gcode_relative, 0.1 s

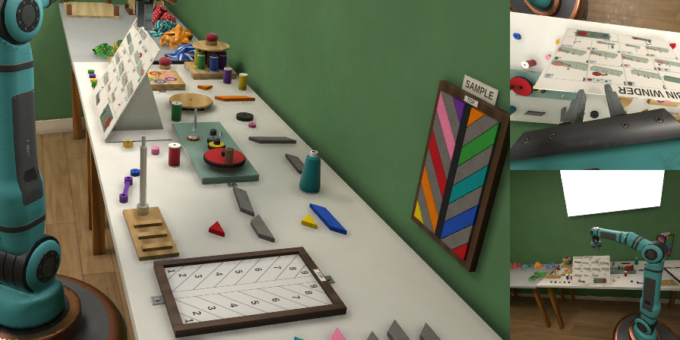R 525 270 306, 1 -1 -100, 0 100 -1, 35. Base. Camera -342 -1340 690, 58 71 -41, 79 -60 8

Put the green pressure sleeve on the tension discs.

G91 G1 X-4.0 Y20.0 Z-5.3 A0.2 B0.3 C5.6 S34.9
